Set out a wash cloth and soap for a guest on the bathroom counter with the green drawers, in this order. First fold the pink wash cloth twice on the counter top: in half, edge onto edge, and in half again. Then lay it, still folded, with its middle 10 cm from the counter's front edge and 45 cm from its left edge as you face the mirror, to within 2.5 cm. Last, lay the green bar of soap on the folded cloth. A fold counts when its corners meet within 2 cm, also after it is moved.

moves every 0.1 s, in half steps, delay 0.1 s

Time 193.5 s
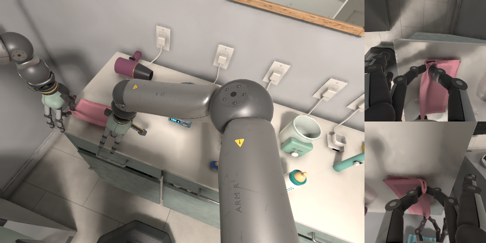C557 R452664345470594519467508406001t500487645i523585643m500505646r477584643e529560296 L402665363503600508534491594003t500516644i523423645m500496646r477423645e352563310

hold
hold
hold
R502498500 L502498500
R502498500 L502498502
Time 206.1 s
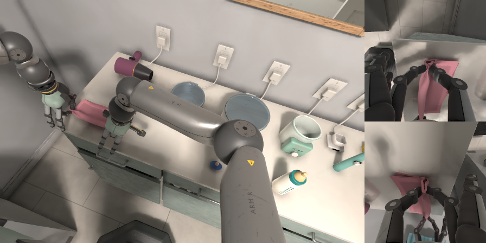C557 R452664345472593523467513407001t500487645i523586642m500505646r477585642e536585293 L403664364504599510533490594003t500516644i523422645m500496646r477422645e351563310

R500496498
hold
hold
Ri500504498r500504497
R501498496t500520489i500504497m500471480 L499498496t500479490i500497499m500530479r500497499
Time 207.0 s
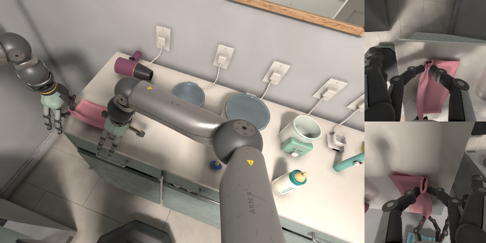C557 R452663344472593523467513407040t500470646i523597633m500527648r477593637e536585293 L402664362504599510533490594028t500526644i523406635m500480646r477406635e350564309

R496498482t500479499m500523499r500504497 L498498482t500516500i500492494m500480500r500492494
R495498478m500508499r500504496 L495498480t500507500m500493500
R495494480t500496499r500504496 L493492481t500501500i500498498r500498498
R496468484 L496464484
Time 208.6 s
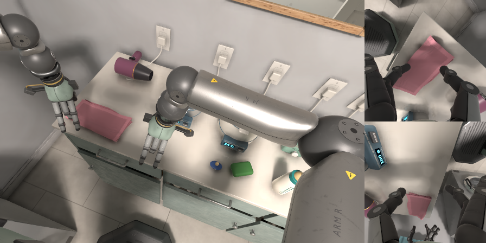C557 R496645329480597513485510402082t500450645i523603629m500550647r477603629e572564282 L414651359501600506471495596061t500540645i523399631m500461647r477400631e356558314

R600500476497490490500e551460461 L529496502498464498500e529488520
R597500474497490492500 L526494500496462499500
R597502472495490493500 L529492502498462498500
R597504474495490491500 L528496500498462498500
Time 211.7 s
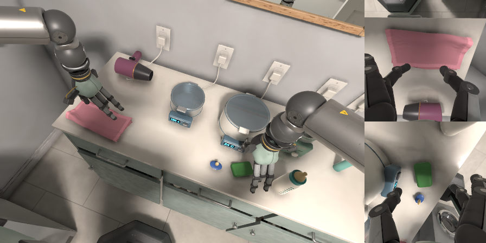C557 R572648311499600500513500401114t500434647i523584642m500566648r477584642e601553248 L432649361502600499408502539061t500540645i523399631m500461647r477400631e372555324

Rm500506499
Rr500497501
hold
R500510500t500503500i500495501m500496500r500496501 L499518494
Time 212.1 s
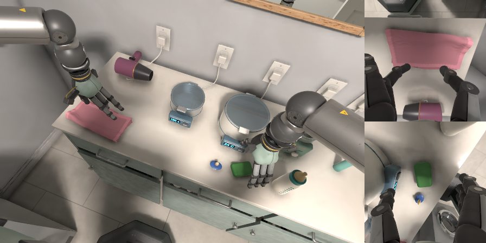C557 R572648311499600500513500401126t500425645i523574646m500574647r477574646e601553248 L432649361502600499408502539061t500540645i523399631m500461647r477400631e372555324

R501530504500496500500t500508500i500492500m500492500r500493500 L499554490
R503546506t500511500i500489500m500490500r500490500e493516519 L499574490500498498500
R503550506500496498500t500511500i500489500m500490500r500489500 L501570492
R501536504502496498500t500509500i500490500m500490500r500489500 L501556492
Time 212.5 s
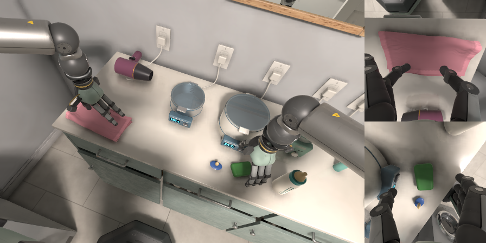C557 R572656312499600500515500401113t500434645i523564647m500565647r477565647e600556251 L432661360503600499408503538061t500540645i523399631m500461647r477400631e373561325

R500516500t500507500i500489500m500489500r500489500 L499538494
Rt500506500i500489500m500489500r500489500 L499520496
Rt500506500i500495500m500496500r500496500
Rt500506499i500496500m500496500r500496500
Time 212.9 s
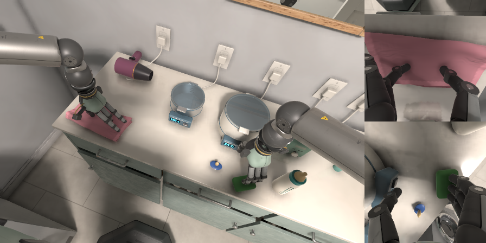C557 R572659313500600500517500401095t500441646i523553647m500554647r477554647e600557251 L432668360503600499408503538061t500540645i523399631m500462647r477400631e373564326

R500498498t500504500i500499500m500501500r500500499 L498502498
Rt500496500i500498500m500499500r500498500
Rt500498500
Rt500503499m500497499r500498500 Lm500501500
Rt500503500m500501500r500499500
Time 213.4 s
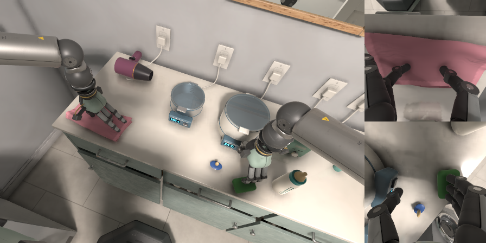C557 R572659312500600500517500401089t500444645i523550647m500551647r477550647e600557251 L432668360503600499408503538061t500540645i523399631m500462647r477400631e373564326

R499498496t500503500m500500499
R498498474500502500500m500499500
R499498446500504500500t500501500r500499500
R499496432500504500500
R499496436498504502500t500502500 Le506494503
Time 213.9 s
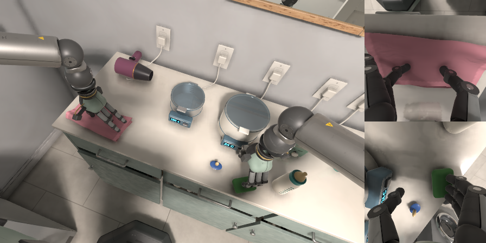C557 R572659305500600500515500401085t500446645i523550647m500550646r477549647e604558244 L432668360503600499408503538060t500539645i523399631m500462647r477400631e373564326

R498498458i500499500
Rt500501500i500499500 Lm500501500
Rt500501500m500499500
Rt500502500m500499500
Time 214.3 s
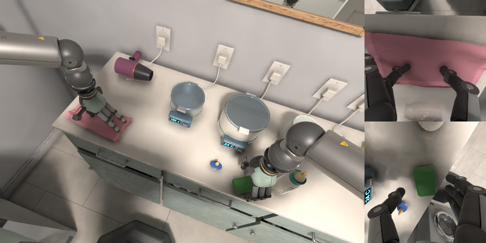C557 R572659298499600500513500401084t500448645i523549647m500549647r477549647e605558240 L432668360503600499408503538060t500540645i523399631m500462647r477400631e374563326

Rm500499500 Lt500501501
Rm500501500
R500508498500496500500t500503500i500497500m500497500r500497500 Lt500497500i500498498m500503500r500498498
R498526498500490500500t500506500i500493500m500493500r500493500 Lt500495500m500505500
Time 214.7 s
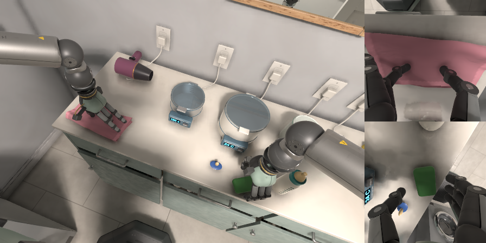C557 R572659298499600500514500401082t500449645i523549647m500549647r477549647e605558240 L432668360503600499408503538060t500540645i523399631m500462647r477400631e374563326

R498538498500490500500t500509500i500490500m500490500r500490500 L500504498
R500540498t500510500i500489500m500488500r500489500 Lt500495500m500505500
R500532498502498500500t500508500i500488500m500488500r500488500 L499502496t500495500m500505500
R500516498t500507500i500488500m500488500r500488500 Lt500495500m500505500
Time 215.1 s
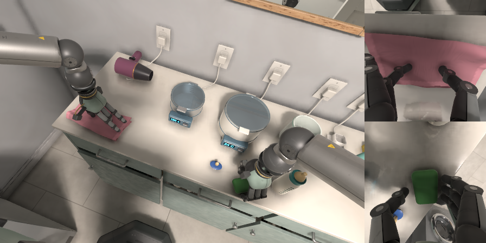C557 R572668298499600499520500402060t500458645i523537647m500536647r477537647e605562242 L432668360503600499408503538053t500537645i523400632m500466647r477400632e374563326

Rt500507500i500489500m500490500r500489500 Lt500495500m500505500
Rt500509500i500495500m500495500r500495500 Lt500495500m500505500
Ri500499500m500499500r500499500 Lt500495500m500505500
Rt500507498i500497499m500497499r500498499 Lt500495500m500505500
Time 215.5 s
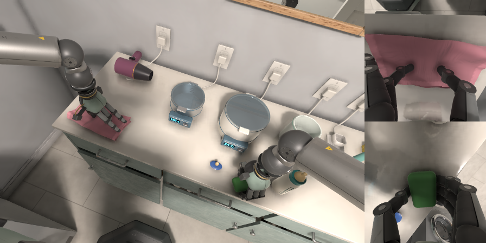C557 R572669298499600500520500402049t500463646i523530647m500530647r477530647e605563241 L432668360503600500408503538046t500533645i523400632m500470647r477400632e374563326

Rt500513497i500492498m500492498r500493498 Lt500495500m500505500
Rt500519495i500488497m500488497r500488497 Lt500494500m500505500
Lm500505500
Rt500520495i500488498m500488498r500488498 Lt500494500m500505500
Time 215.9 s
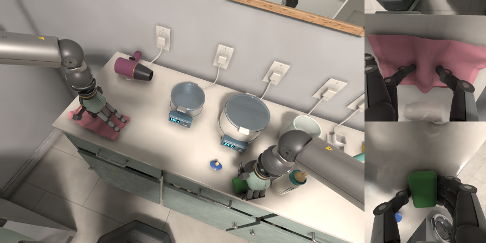C557 R572669298499600500520500402047t500464645i523529646m500529646r477529646e605563241 L432668360503600499408503538037t500530645i523400632m500475647r477400632e374563326

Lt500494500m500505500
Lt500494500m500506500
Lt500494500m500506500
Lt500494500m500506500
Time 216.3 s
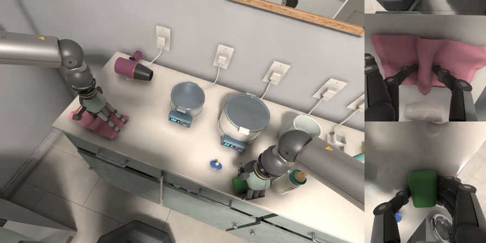C557 R572669298499600500520500402046t500464645i523528647m500529647r477529647e605563241 L432668360503600499408503538027t500525645i523400632m500480647r477400632e374563326

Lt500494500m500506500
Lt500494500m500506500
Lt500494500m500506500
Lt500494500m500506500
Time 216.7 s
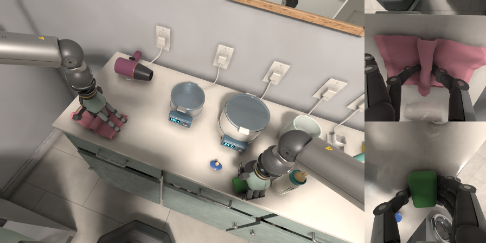C557 R572669298499600500520500402046t500464645i523528647m500529647r477529647e605563241 L432668360503600499408503538016t500519645i523400632m500485647r477400632e374563326

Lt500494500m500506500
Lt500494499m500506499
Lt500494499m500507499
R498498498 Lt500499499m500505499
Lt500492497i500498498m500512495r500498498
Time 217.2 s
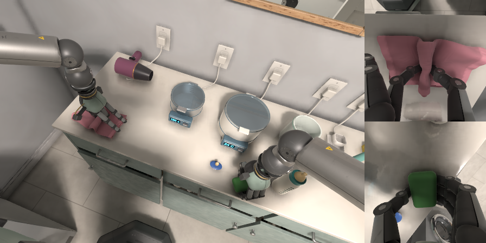C557 R572669298499600500520500402046t500464645i523528647m500529647r477529647e605563241 L432668360503600499408503538010t500515645i523400632m500488648r477400632e374563326

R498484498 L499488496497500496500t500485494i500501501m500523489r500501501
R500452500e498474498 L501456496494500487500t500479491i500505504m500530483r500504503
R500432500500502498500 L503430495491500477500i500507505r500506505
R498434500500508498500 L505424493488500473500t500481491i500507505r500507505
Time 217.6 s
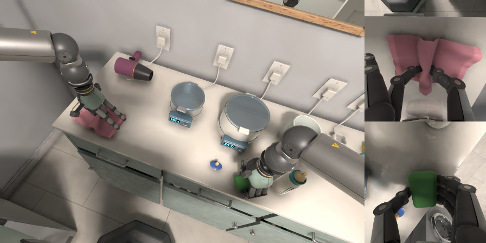C557 R573660298500600500519500402046t500464645i523528647m500529647r477529647e605558240 L433660359512599495408513538005t500513645i523405635m500490647r477404635e368560323

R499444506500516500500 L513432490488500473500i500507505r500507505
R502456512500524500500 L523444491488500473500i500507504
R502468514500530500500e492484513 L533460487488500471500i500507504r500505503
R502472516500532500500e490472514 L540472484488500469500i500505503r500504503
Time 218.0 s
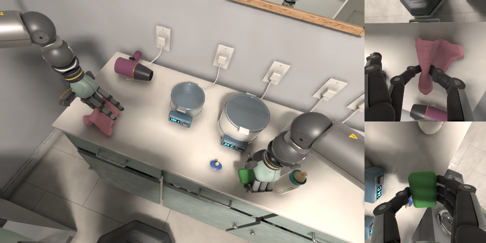C557 R572651300500600500505500400046t500464645i523528647m500529647r477529647e605555239 L437648357529595488412532536005t500513644i523412640m500490647r477410639e363559319

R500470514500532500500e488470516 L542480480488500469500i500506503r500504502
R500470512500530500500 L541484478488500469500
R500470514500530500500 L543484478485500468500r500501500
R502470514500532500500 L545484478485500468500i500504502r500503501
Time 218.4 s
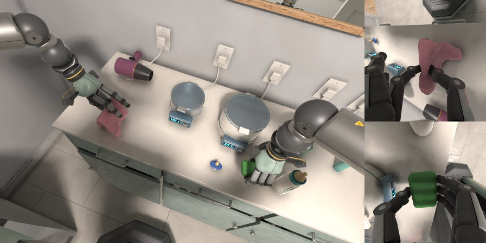C557 R573644304500600500478500402046t500464645i523528647m500529647r477529647e603549242 L448643353553582478424557531005t500512644i523419644m500490647r477415642e358563316

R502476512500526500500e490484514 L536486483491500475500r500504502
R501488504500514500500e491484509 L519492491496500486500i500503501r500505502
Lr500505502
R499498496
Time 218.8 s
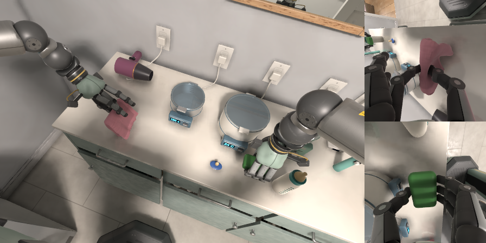C557 R573641306500600499466499406046t500464645i523528647m500529647r477529647e602547243 L453642351562574474432567529005t500512644i523422645m500490647r477420644e357566315

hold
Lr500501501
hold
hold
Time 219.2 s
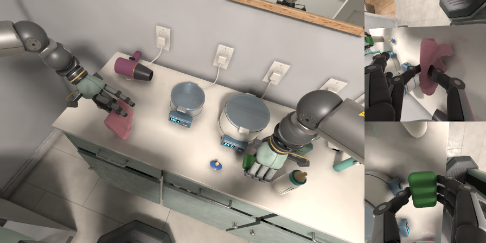C557 R573641306500600500467499406046t500464645i523528647m500529647r477529647e602547243 L453642351562574474432567529005t500512644i523422645m500490647r477422645e357566315

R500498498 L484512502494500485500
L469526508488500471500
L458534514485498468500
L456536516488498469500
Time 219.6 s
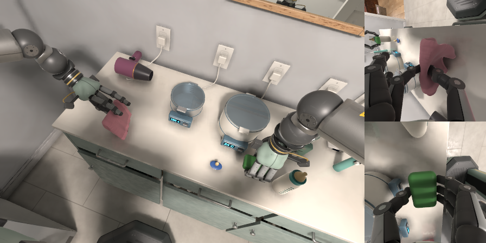C557 R573641306500600500467499406046t500464645i523528647m500529647r477529647e602547243 L448646353573561470443579523005t500512644i523422645m500490647r477422645e355571313

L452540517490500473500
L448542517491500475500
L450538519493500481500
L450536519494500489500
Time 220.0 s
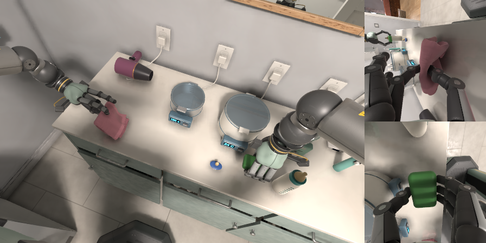C557 R573641306500600500467500406046t500464645i523528647m500529647r477529647e602547243 L437654357583545466459589517005t500511644i523422645m500489648r477422645e357578314

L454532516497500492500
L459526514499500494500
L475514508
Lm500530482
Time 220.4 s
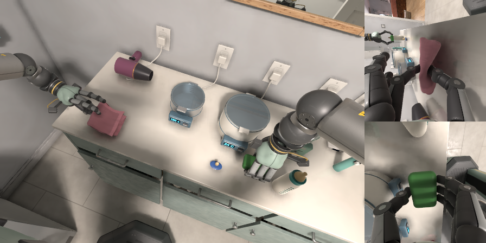C557 R573641306500600500467499406046t500464645i523528647m500529647r477529647e602547243 L429660361585540465463592516005t500511644i523422645m500489648r477422645e360581316

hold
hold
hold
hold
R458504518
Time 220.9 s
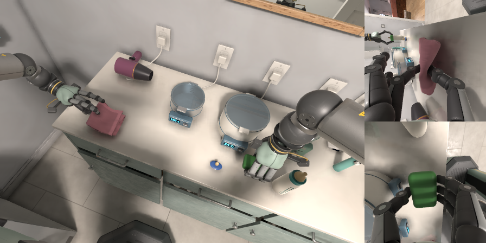C557 R573641306500600500467500406046t500464645i523528647m500529647r477529647e602547243 L429660361584540465463591516005t500511644i523422645m500489648r477422645e361581316

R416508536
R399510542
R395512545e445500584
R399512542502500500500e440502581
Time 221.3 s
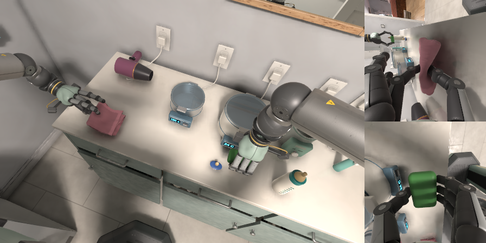C557 R555644314500600499467499406046t500464645i523528647m500528647r477529647e592547259 L429660361584541465463591516005t500511644i523422645m500489648r477422645e361581317

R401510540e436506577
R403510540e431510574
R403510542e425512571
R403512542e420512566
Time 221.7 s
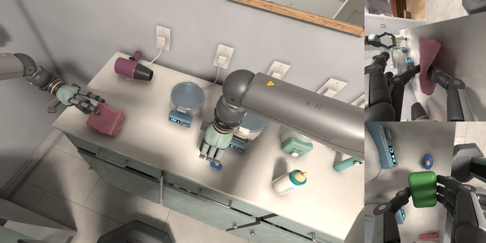C557 R533646323500600500467500406046t500464645i523528647m500528647r477529647e578548275 L429660361584541465463591516005t500511644i523422645m500489648r477422645e361581316

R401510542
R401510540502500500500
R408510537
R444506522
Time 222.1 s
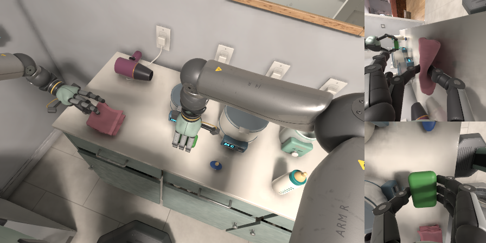C557 R513649332500600500467500406046t500464645i523528647m500528647r477529647e563551285 L429660361584541465463591516005t500511644i523422645m500489648r477422645e360581316

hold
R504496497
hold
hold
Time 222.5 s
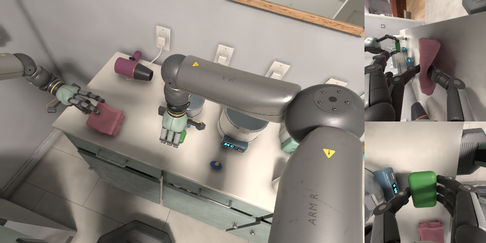C557 R506650335500600500467500406046t500464645i523528647m500528647r477529647e557552288 L429660361584541465463591516005t500511644i523422645m500489648r477422645e360581316

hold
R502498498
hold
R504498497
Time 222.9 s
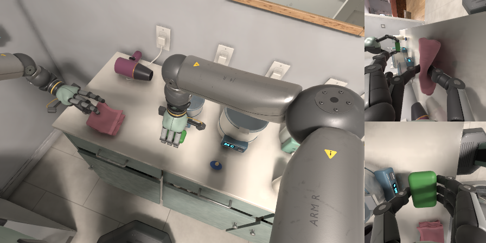C557 R506650335500600500467500406046t500464645i523528647m500528647r477529647e557552288 L428660361585540465463591516005t500511644i523422645m500489648r477422645e360581316

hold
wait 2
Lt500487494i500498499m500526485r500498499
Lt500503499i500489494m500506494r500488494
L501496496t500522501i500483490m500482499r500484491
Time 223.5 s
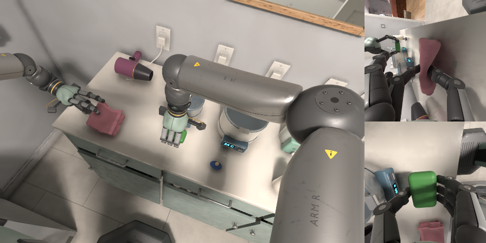C557 R506650335500600500467500406046t500464645i523528647m500528647r477529647e557552288 L429660361584540465463591516005t500512644i523422645m500489648r477421645e360581316

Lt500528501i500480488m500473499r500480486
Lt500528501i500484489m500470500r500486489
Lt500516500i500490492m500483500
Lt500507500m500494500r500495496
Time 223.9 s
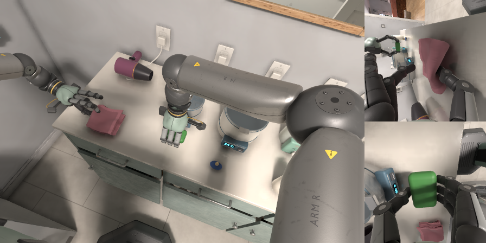C557 R506650335500600500467500406046t500464645i523528647m500528647r477529647e557552288 L429660361585540465463591516049t500534645i523401633m500467647r477403633e360581316

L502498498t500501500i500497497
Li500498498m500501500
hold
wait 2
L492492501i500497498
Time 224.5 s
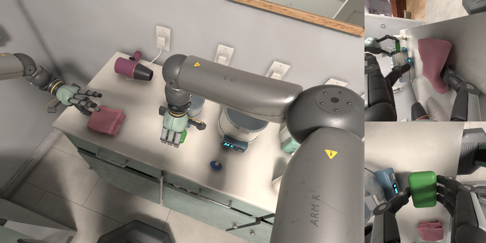C557 R506650335500600500467500406046t500464645i523528647m500528647r477529647e557552288 L429660361585540465463591516061t500540645i523402633m500462646r477398629e360581316

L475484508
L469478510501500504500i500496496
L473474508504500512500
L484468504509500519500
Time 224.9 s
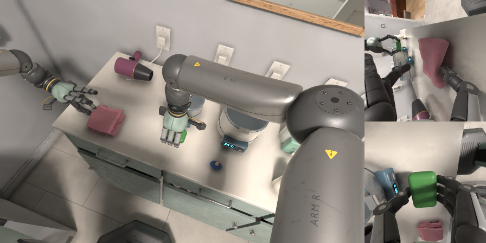C557 R506650335500600500467500406046t500464645i523528647m500528647r477529647e557552288 L423657363584542465461591516061t500540645i523399631m500462646r477398629e360576317

L496464501512500527500e487444492
L507466495512500531500
L515468494513500535500
L523476491513500537500
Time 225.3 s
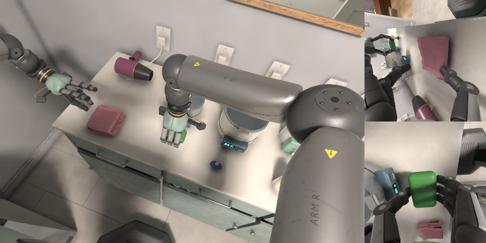C557 R506650335500600500467500406046t500464645i523528647m500528647r477529647e557552288 L423651364573561470444579523061t500540645i523398629m500462646r477398629e356565314

L535482489513500535500
L547490487513498535500
L557498486513498535500
L563500485513498535500
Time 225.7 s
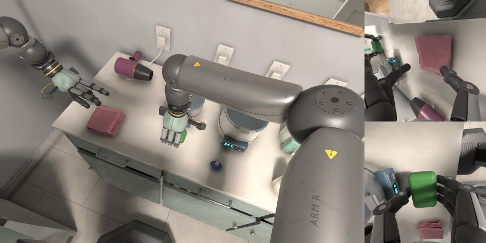C557 R506650335500600500467500406046t500464645i523528647m500528647r477529647e557552288 L431649362554581478425559529061t500540645i523398629m500462646r477398629e357560315

L563502485515496534500
L563502485515496534500e564470540
L563504485513496535500
L549502487510498527500
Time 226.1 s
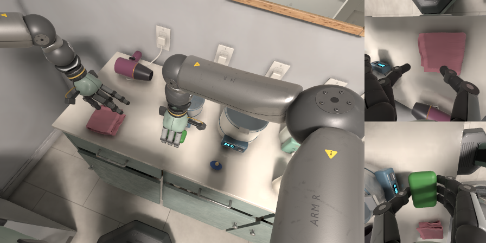C557 R506650335500600500467500406046t500464645i523528647m500528647r477529647e557552288 L444650359532594488411534532061t500540645i523398629m500462646r477398629e370554323

L525500492506500513500
hold
hold
hold
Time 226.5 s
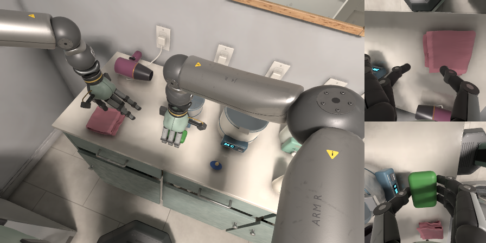C557 R506650335500600500467500406046t500464645i523528647m500528647r477529647e557552288 L448651358522597492408524532061t500540645i523398629m500462646r477398629e374553325

L479524497504492512500
L459550496508484525500
Ri500488497m500488497 L455558496508482527500
L463552497507484523500
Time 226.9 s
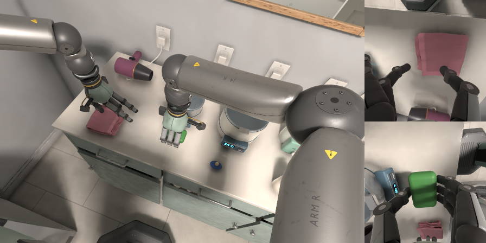C557 R506650335500600500467500406046t500464645i523528647m500528647r477529647e557552288 L442658358512599496404512526061t500540645i523398629m500462646r477398629e377555327

L477542497504490514500
L490532497503496506500
L497518496
L499506496
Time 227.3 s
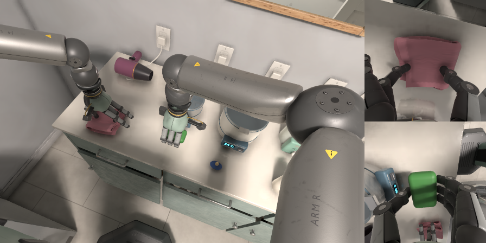C557 R506650335500600500467500406046t500464645i523528647m500528647r477529647e557552288 L438667359503600499402503520060t500539645i523398629m500462646r477398629e379558328

hold
hold
hold
R534496483 L519502489e523500509
R568494468 L540502482500502500500t500502501e534498513
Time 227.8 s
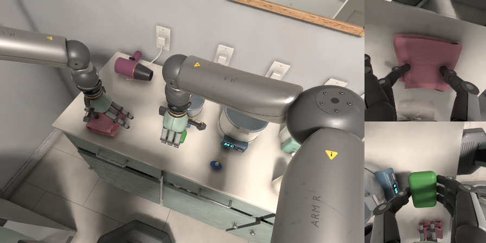C557 R507650335500600500467500406046t500464645i523528647m500528647r477529647e559552287 L438667359503600500402503520060t500539645i523398629m500462646r477398629e380558328

R586494462 L567502475500504500500m500499501e551502519
R587494460 L584502468498506498500e564506522
R582494463 L588502466498506498500t500498500m500497501e565504519
R580494463498500500500 L588504466500506498500m500496501
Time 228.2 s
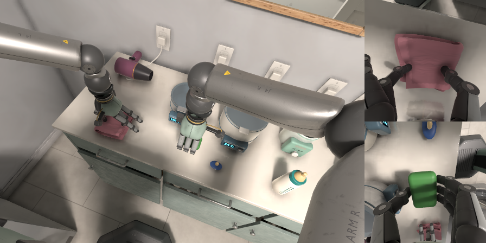C557 R525649327500600501467501406046t500464645i523528647m500528647r477529647e575550278 L452667354502600499403503522060t500542645i523398629m500465646r477398629e392557332

R580492463 L588502466500508498500t500497500m500495501
R580492465 L588502466500508498500t500497500
R578496465e549492449 L588502466500506498500t500496500m500494501
R580494463e547492445 L590502465500506498500
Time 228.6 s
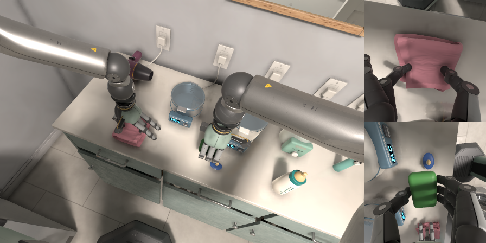C557 R542648320500600500467500406046t500464645i523528647m500528647r477529647e588549266 L470667348502600500404502527060t500541645i523398629m500464647r477398629e407559335

R580492465e545496443 L590502465498506498500m500494501
R580494465e541500444 L586502466498506498500
R578494465e537500444 L582502468500506498500
R570494466e531502449 L573502472500506498500m500495500
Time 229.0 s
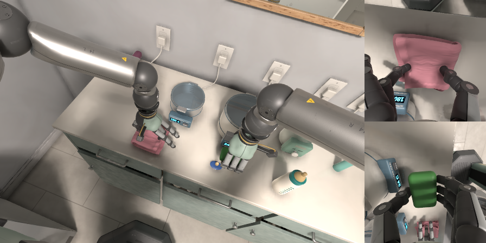C557 R560647312500600500467500406046t500464645i523528647m500528647r477529647e597549252 L489667341502600499405503531060t500539645i523398629m500462647r477398629e424560335

R544494480e518502469 L557502476
R515498492e503500494 L540502482
L519500491
L503496495m500497500
